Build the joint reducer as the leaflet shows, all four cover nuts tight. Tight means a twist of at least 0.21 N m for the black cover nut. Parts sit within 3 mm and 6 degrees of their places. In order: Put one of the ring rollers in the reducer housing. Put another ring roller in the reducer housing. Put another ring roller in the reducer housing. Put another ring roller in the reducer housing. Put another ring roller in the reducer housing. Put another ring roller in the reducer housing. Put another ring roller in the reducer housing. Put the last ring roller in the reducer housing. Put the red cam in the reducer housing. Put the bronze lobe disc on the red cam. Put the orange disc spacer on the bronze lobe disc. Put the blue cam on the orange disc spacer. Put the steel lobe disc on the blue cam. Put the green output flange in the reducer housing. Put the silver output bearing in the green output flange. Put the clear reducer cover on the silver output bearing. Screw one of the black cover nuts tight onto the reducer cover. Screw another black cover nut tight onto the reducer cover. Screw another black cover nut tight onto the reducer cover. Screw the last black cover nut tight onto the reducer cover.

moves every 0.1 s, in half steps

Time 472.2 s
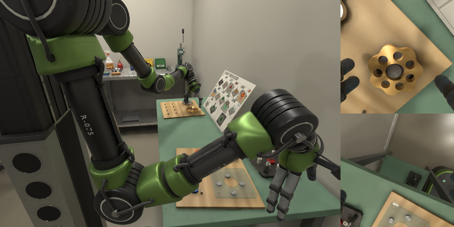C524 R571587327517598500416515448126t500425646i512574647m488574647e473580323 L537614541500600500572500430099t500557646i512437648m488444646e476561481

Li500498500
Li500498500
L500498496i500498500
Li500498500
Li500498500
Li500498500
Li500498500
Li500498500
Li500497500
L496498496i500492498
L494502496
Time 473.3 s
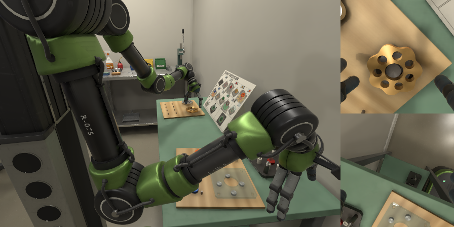C524 R571587327517598500416515448126t500425646i512574647m488574647e473580323 L537614541500600500572500430104t500557646i512427647m488444646e476561481

L492512497
L494522498
L496530498
L498534498
L498530498
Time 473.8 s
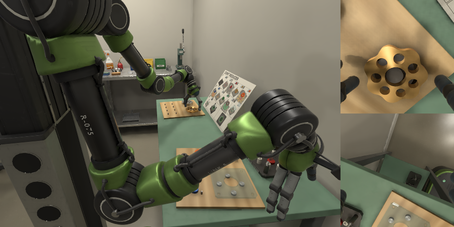C524 R571587327517598500416515448126t500425646i512574647m488574647e473580323 L536619541500600500572500430105t500557646i512425646m488444646e475561481

L498524498
L498514498502502500500
hold
hold
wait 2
L502496498500498500500
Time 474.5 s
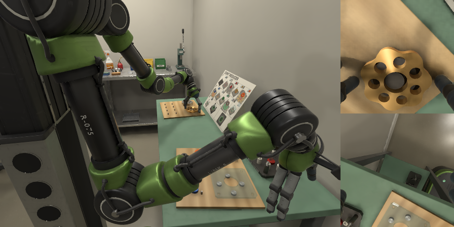C524 R571587327517598500416515448126t500425646i512574647m488574647e473580323 L536622541500600500571500430105t500557646i512425646m488444646e475561481

L504496500
hold
hold
hold
hold
Lt500492500m500516501
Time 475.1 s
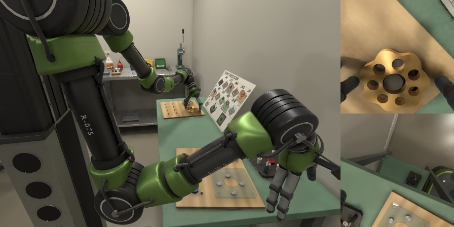C524 R571587327517598500416515448126t500425646i512574647m488574647e473580323 L537622541500600500572500430105t500557646i512425646m488445646e476561481

hold
Lm500513500
Lm500513499
L500498496t500497500m500517499
Lt500496500
Lt500494499m500516499
Lt500492499
Lt500491499
Lt500490500
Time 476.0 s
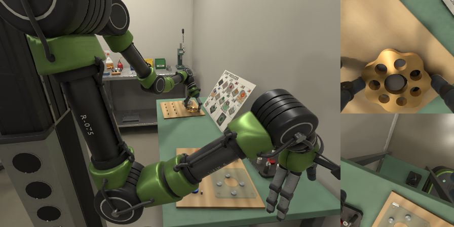C524 R571587327517598500416515448126t500425646i512574647m488574647e473580323 L536622541500600500572501430093t500550645i512425646m488455647e476561481

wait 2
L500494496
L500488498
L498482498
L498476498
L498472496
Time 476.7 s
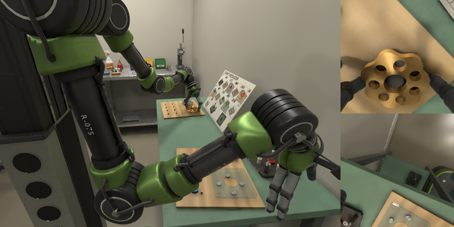C524 R571587327517598500416515448126t500425646i512574647m488574647e473580323 L536620541500600500572500430092t500549645i512425646m488454647e476561481

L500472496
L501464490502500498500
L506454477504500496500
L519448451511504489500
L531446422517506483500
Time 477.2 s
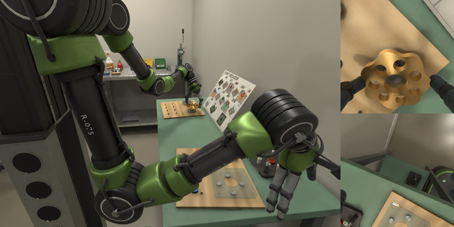C524 R571587327517598500416515448126t500425646i512574647m488574647e473580323 L538613538502600503571500430092t500549645i512425646m488455647e474564478

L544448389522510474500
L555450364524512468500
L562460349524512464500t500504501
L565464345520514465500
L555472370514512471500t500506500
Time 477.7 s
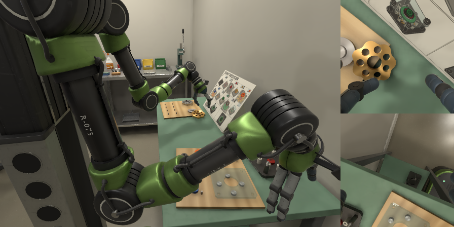C524 R571587327517598500416515448126t500425646i512574647m488574647e473580323 L550603511525595518565498424082t500546646i512425646m488470646e466575456

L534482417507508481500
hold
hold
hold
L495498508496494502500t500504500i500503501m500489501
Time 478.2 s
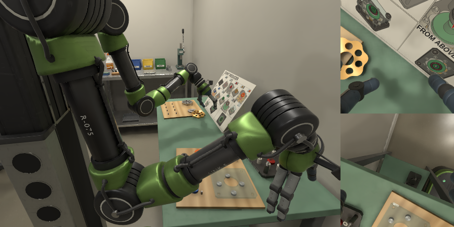C524 R571587327517598500416515448126t500425646i512574647m488574647e473580323 L555601501533592520563495422084t500548645i512424646m488470646e463577450

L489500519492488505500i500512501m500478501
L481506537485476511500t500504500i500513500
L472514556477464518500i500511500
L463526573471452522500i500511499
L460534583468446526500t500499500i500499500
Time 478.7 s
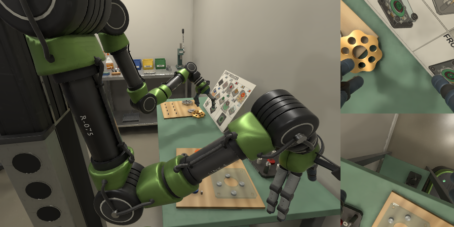C524 R571587327517598500416515448126t500425646i512574647m488574647e473580323 L551604510521597514577493436091t500553645i512440647m488449647e466575455

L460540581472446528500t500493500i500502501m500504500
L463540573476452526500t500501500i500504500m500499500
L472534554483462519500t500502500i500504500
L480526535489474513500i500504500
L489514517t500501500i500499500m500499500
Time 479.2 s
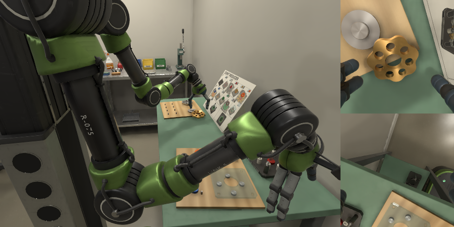C524 R571587327517598500416515448126t500425646i512574647m488574647e473580323 L544612524502600500594498465089t500552645i512444647m488449647e470571465

Li500504500
L496500500
L498498500502500502500
hold
hold
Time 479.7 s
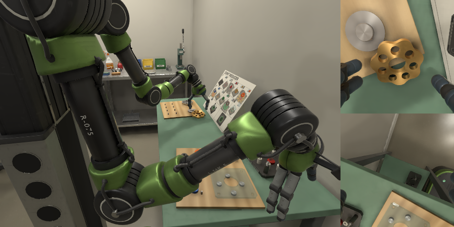C524 R571587327517598500416515448126t500425646i512574647m488574647e473580323 L543613524500600500594500467087t500552645i512448647m488448647e471571465

L498498498500500500500
L499500492512500503500
L503506482533500510500
L504518478541500511500
L501534486531500508500
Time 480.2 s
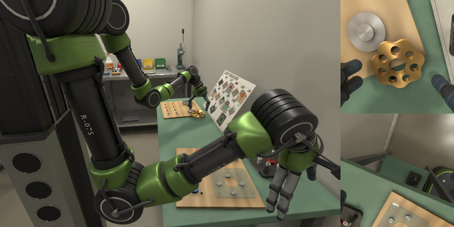C524 R571587327517598500416515448126t500425646i512574647m488574647e473580323 L544614523496599513594508468087t500552645i512448647m488448647e470573460

L498542498
L496544506
L497536508
L496526506
hold
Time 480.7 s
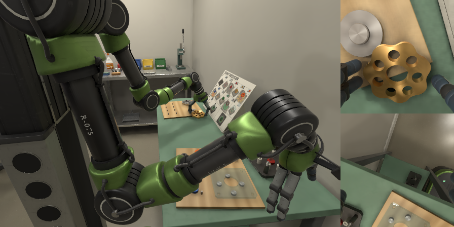C524 R571587327517598500416515448126t500425646i512574647m488574647e473580323 L543622524494598520594512468087t500552645i512448647m488448647e468574458

hold
L498500498
hold
hold
hold
L496502500
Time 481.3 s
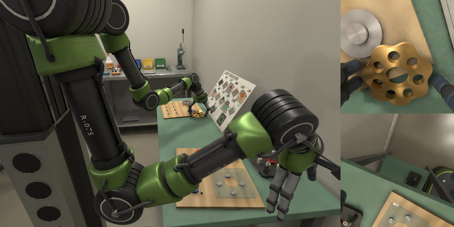C524 R571587327517598500416515448126t500425646i512574647m488574647e473580323 L543623524495598520594512468087t500552645i512448647m488448647e468574458

L494504500
L494504500
L496502500
L498502500
L498502500
L498504500
L498498500
hold
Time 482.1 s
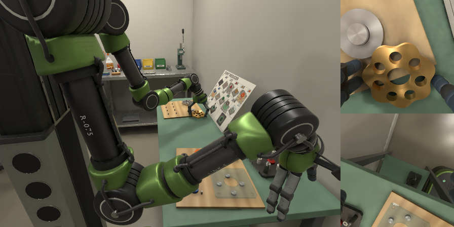C524 R571587327517598500416515448126t500425646i512574647m488574647e473580323 L543624524495598520594512468087t500552645i512448647m488448647e468574458

Lt500501500m500500499
hold
hold
hold
Lt500495500i500504500m500506501
hold
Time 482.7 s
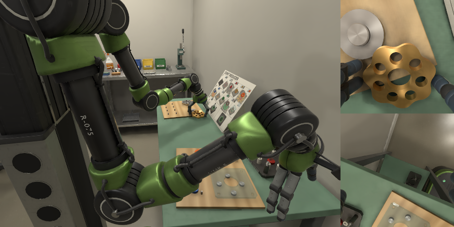C524 R571587327517598500416515448126t500425646i512574647m488574647e473580323 L543624524495598520594512468084t500551645i512450647m488451646e468574458

Lt500495500i500504500m500506501
Lt500495500i500505500m500505500
Lt500499500m500505499
Lt500501500i500505498m500505498
Lt500499500i500501500m500501500
L498500498t500492500i500503500m500503501
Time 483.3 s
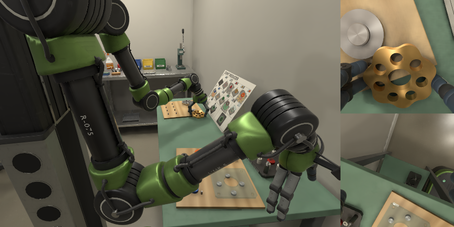C524 R571587327517598500416515448126t500425646i512574647m488574647e473580323 L543624524494598520594512468077t500550645i512455646m488455646e468574458

L498502500t500486500i500505501m500506501
Lt500484499i500509500m500509500
Lt500486499i500510500m500510500
Lt500486499i500512500m500512500
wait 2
L498498500
hold
L496496500
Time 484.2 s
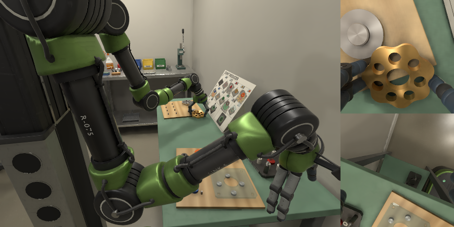C524 R571587327517598500416515448126t500425646i512574647m488574647e473580323 L543624524494598520594512468074t500546645i512455647m488455646e468574458

L496494500
L498488500
L498484498
L500480498
L498476498
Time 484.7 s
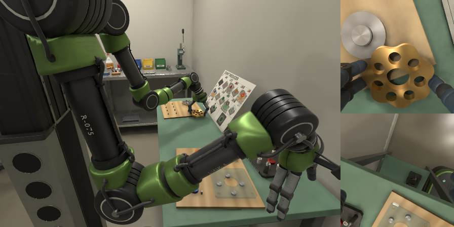C524 R571587327517598500416515448126t500425646i512574647m488574647e473580323 L542622524495598520594512468074t500546645i512455647m488455647e468574458

L498474498
L498472498
L498472498
L500474498
L500478498
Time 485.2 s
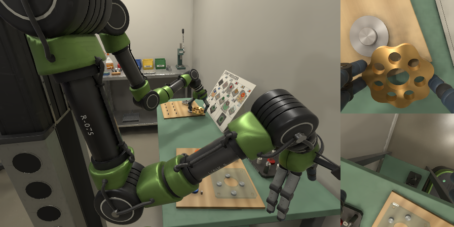C524 R571587327517598500416515448126t500425646i512574647m488574647e473580323 L543617524495598520594512468074t500546645i512455647m488455647e468574458

L500482498
L498488498
hold
hold
hold
L494492506498500498500
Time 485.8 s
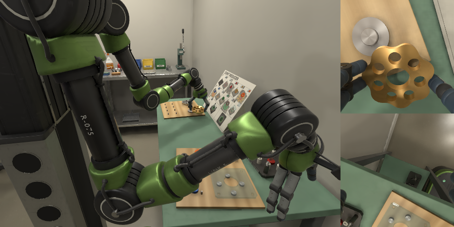C524 R571587327517598500416515448126t500425646i512574647m488574647e473580323 L543616524495598520594512468074t500546645i512455647m488455647e469574459

L489488515494500498500
L482486527490500497500
L478486536488502497500
L475488542486502495500
L473492544484502495500
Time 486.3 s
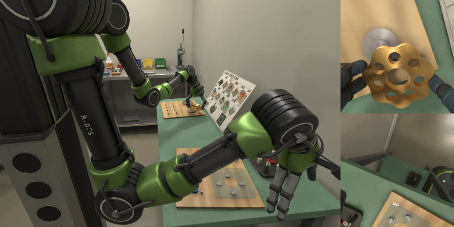C524 R571587327517598500416515448126t500425646i512574647m488574647e473580323 L539614531497599512594507467074t500546645i512455647m488455647e469572464

L473494546484502495500
L473498546484502495500
L475498540486502495500
L478500530488500497500
L487504517
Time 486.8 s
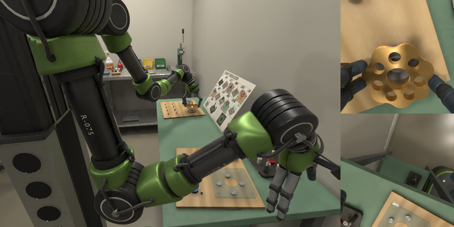C524 R571587327517598500416515448126t500425646i512574647m488574647e473580323 L534615539500600501594500465074t500546645i512455647m488455647e470568473

L494506506
L498506500
L498502498
hold
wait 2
L500500498502500502500
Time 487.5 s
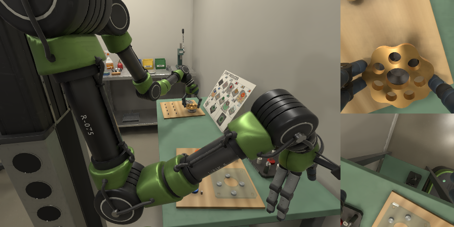C524 R571587327517598500416515448126t500425646i512574647m488574647e473580323 L534616540500600500594500466074t500546645i512455647m488455647e470567474

L500504498502500504500
L502508498504500506500
L502508498
L500508496
L498506496
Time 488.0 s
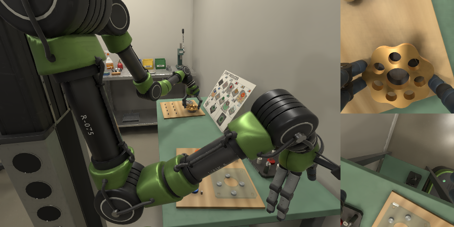C524 R571587327517598500416515448126t500425646i512574647m488574647e473580323 L534618540497600502594503466074t500546645i512455647m488455647e471567474

L498504496
L498502498
L500504498
L500504498
L500504498
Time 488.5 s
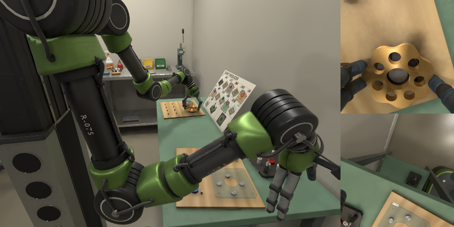C524 R571587327517598500416515448126t500425646i512574647m488574647e473580323 L534620540497600502594503466074t500546645i512455647m488455647e471567473

L498506498
L498506498
L498504498
hold
hold
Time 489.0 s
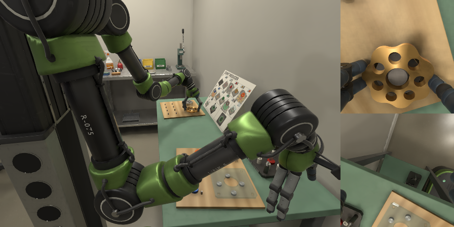C524 R571587327517598500416515448126t500425646i512574647m488574647e473580323 L534622540497600502594503466074t500546645i512454647m488455647e471567473

hold
L498498498t500491500i500508500m500508500
Lt500498500i500502500m500502500
Lt500501500i500499500m500499500
Lt500502500i500497500m500498500
Lt500503500i500496500m500496500
Lt500505500i500494500m500495500
Lt500510500i500492500m500491500
Lt500508500
hold
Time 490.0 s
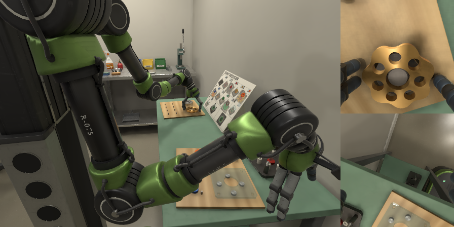C524 R571587327517598500416515448126t500425646i512574647m488574647e473580323 L534622540497600502594503466094t500556646i512445647m488445647e471567473

hold
L498496498
L498488498
L498478498
L498466498
L498460496
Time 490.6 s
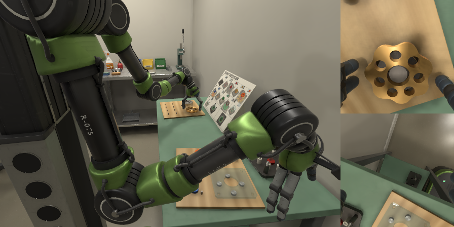C524 R571587327517598500416515448126t500425646i512574647m488574647e473580323 L534619540497600502594503466097t500558646i512444647m488444647e471567473

L500460498
L500466496
L500478498
hold
hold
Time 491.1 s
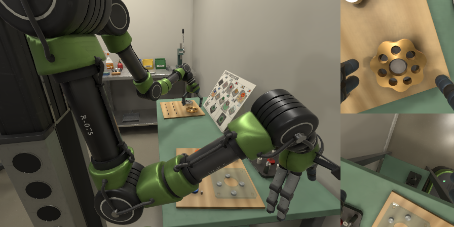C524 R571587327517598500416515448126t500425646i512574647m488574647e473580323 L534614540497600502594503466097t500558646i512444647m488444647e471567474

hold
L500496506498466498500t500499500m500501500
L503494512498438494500t500497500i500501500m500502500
L503494510498440494500t500493500i500504500m500505500
Lt500498500i500501500m500502500
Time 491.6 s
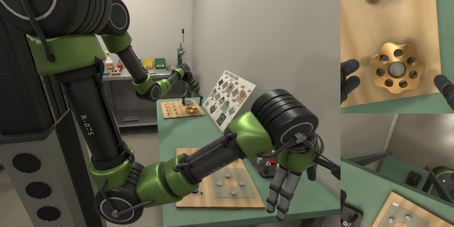C524 R571587327517598500416515448126t500425646i512574647m488574647e473580323 L535613541499600500599501490092t500555646i512445647m488446647e470568472

Lt500502500m500499500
Lt500503500
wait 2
Lt500501500i500498501m500499500
Li500497501
Li500497500
Li500496500
Li500496500
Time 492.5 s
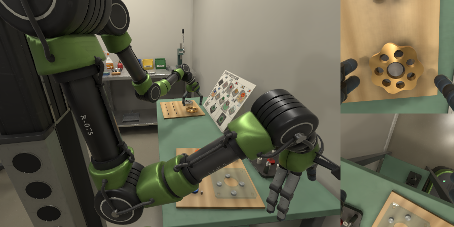C524 R571587327517598500416515448126t500425646i512574647m488574647e473580323 L535613542500600500600500495097t500556646i512440648m488445647e470569472

hold
Li500497500
Li500497500
Li500497500
Li500497500
Li500497500
Li500497500
Li500497500
Li500496499
L498508498i500493498
L498524498500500498500i500493498
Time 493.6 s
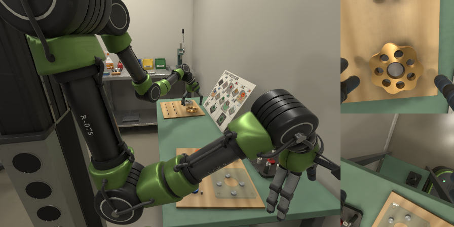C524 R571587327517598500416515448126t500425646i512574647m488574647e473580323 L535613542500600500600500495102t500556646i512430647m488445647e470569472

L498538496i500494499
L498542498
L498536498
L498524498
L498514498
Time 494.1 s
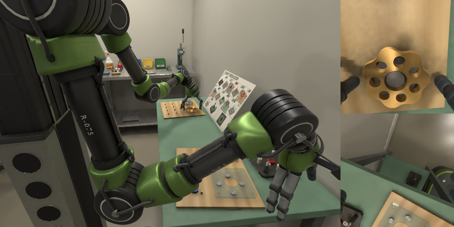C524 R571587327517598500416515448126t500425646i512574647m488574647e473580323 L535621542500600500600500495105t500556646i512423646m488445647e469569471

hold
hold
hold
Lt500492500m500509500
Lm500515500
Lm500514500
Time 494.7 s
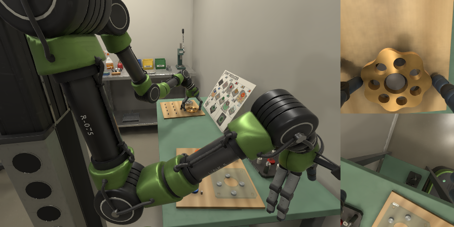C524 R571587327517598500416515448126t500425646i512574647m488574647e473580323 L535622542500600500600500495096t500551646i512423646m488452647e469569471

Lm500509500
Lt500496500m500512499
Lt500494500m500517498
Lt500493500m500520498
Lt500491500m500520498
Lt500489499
Lt500487499m500520498
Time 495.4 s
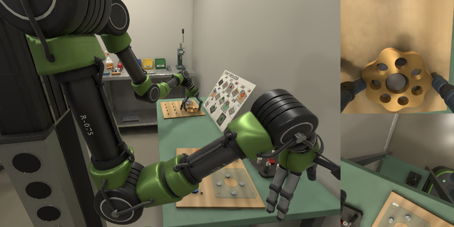C524 R571587327517598500416515448126t500425646i512574647m488574647e473580323 L535622542500600500600500495093t500551645i512423646m488457647e469569471

hold
hold
hold
L498492498
L498488498
L498482498
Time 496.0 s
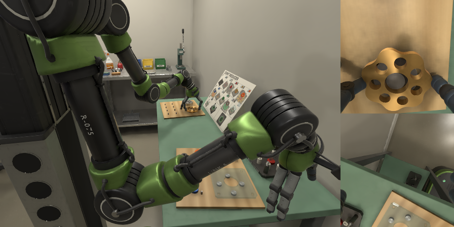C524 R571587327517598500416515448126t500425646i512574647m488574647e473580323 L535622542500600500600500495093t500550645i512423646m488456647e469569471

L498478498
L498474498
L500470496
L501464490502502498500
L507456479504504496500
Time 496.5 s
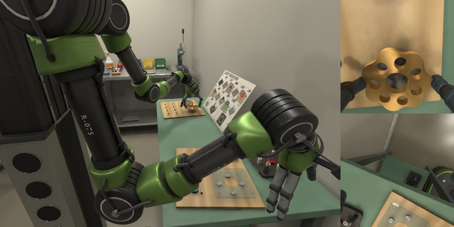C524 R571587327517598500416515448126t500425646i512574647m488574647e473580323 L535616541501600501600499495093t500550645i512423646m488456647e469569471

L517452455509508491500
L529448430515514485500
L541450399523522478500
L552452376526528474500
L557456362526530472500
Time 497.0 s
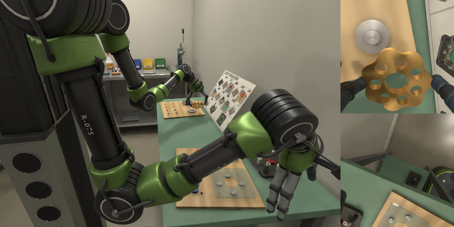C524 R571587327517598500416515448126t500425646i512574647m488574647e473580323 L544607524515598513597488480093t500550645i512423646m488456647e464575458

L560460357524532470500
L562464355522532470500
L562468357518534471500
L562472357514534475500
L562474357508534477500
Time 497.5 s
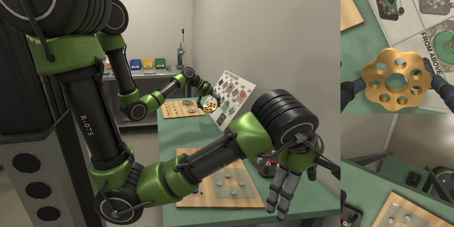C524 R571587327517598500416515448126t500425646i512574647m488574647e473580323 L558600494538590521586474456093t500550645i512423646m488456647e455580442

L562478357505534484500
L564480357503534488500
L564484357502534494500
L566486357500534498500
L566490357496534504500
